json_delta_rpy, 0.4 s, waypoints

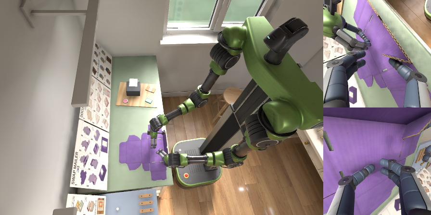R 482 -30 25, 13 58 -80, -1 81 58, 11, tips 0 -14 145, 12 14 147, -12 14 147. L 436 66 65, 35 -63 -70, -43 55 -71, 52, tips 0 36 145, 12 -34 146, -12 -34 146. Base. Camera 591 452 1387, -15 -51 -85, -98 18 6

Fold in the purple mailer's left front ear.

{"right": {"position": {"x": -4.5, "y": -2.1, "z": -11.3}, "rotation": {"roll": -0.4, "pitch": 0.6, "yaw": 0.0}, "grip": 0.36, "thumb": {"thumb_x": 0.0, "thumb_y": -34.9, "thumb_z": 5.0}, "index": {"index_x": 0.0, "index_y": 0.4, "index_z": 0.3}, "middle": {"middle_x": 0.0, "middle_y": 0.4, "middle_z": 0.3}}, "left": {"position": {"x": -8.2, "y": -8.8, "z": -0.7}, "rotation": {"roll": -0.2, "pitch": 0.1, "yaw": 0.0}, "grip": 0.41, "thumb": {"thumb_x": 0.0, "thumb_y": -0.1, "thumb_z": 0.0}, "index": {"index_x": 0.0, "index_y": -0.3, "index_z": 0.0}, "middle": {"middle_x": 0.0, "middle_y": -0.3, "middle_z": 0.0}}, "base": {"forward": 0.1, "left": 0.0, "turn_left": 0.0}}
